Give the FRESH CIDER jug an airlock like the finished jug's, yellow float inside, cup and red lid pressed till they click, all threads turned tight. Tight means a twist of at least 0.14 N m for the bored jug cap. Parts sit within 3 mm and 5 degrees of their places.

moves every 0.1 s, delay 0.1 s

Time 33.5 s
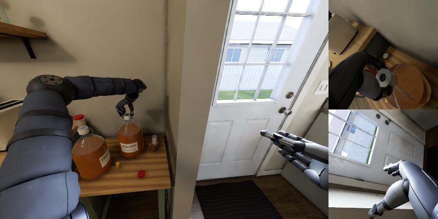C524 R574548310459499591586533539096t515488623i521606624m504606625r487607622l472604602e608609237 L442582401501600500595499468037t515482624i524430626m506429625r491460559l479460554e418524325

L500500500500548499500
L500500500500548500500r499499499l500499499
L501500500500548500500
L501500499500548500500
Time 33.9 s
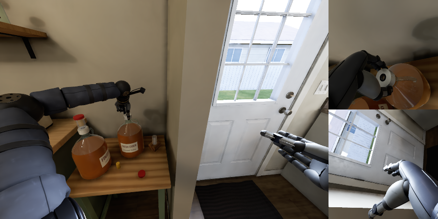C524 R574548310459499591586533539096t515488623i521606624m504606625r487607622l472604602e608609237 L442582401501600499548499412037t515482624i524429626m506429625r491459557l479459552e399536316

L501500499500548500500r500499499
L501500499500548500500
L500500499500547500500
L500500498500546500500
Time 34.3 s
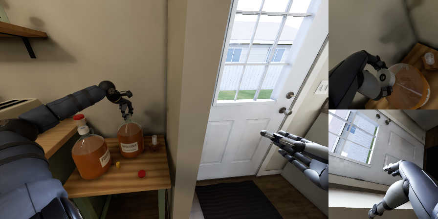C525 R574548310459499591586533539096t515488623i521606624m504606625r487607622l472604602e608609237 L443582401500600499468499405037t515481624i524429626m506429625r490458556l478458551e392552313

L500500498500546501500
L500500499501539500500
L500499499501529500500
L500499498500520500500t499474493i499514496r500499500
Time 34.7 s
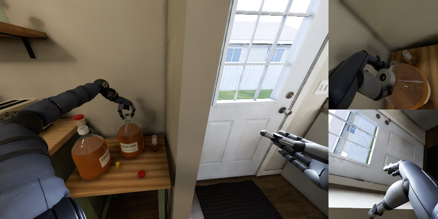C525 R574548310459499591586534539096t515488623i521606624m504606625r487607622l472604602e608609237 L443582401500600499417499445037t517481625i523429626m506429625r490458556l478458551e396546317

L501499498500512500500
L501499498500508500500t496475493
L501499498500508501500
L500499498500508501500
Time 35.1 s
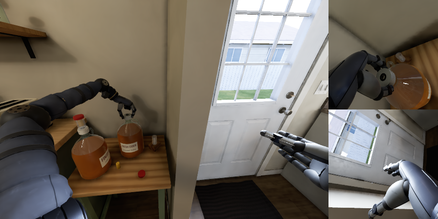C525 R574548310459499591586533539096t515488623i521606624m504606625r487607622l472604602e608609237 L443582401500600500407500464037t518481624i524429626m506429625r490457556l478458551e400543320

L500499498500507500500
R500500499 L500499498500507500500t495475494
L500499498500508500500
L500499499500500500500t493475493
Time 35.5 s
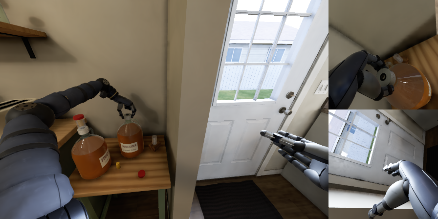C525 R574548310459499591586534539096t515488623i521606624m504606625r487607622l472604602e608609237 L443582401500600500404500472037t519481624i524429626m506430625r490457556l478458551e402542322

hold
Lt491475493
hold
hold
Lt494478495i499513497m500510497
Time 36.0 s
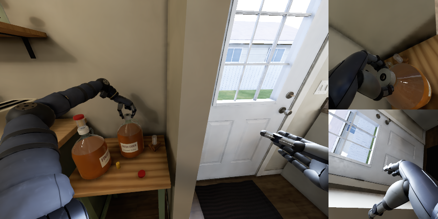C525 R574548310459499591586533539096t515488623i521606624m504606625r487607622l472604602e608609237 L443582401500600500404500472037t519481624i524429626m505429625r490457556l478458551e402542322

Lt496490498i500506499m500504499
Lt500501500i500499500m500499500
L500497499t500502500i500498500m500498500
L500487498t500503500i500497500m500497500
L501475498501500500500t499503500i500497500m500497500
L504470497503500500500t498505500i500494500m500494500r500501502l500501502
L508472497504500500500t497502500m501495500r500500504l500501503
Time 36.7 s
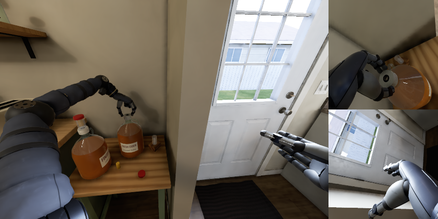C525 R574548310459499591586533539096t515488623i521606624m504606625r487607622l472604602e608609237 L443579401500600500404500473043t519484624i524426626m505426625r490457556l478458551e403540321

L517483496508500500500t497500500r500501504l501503504
L526496495511501500500i500499500r500503504l501501505
L534508494514501500500r500503504
L540516495515500500500r500502504l500500503
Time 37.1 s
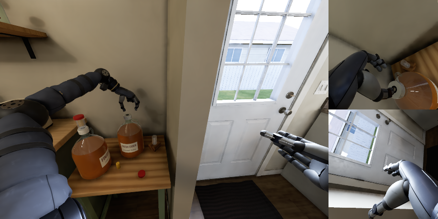C524 R574548310459499591586533539096t515488623i521606624m504606625r487607622l472604602e608609237 L448569400500600510404503473051t516487624i524420626m506421626r490458560l479461555e400539319

L539525498513500500500r500500502
L535534501509500501500r500500502l500500502
L530541504504500503500
L527544506502499503500r500499502
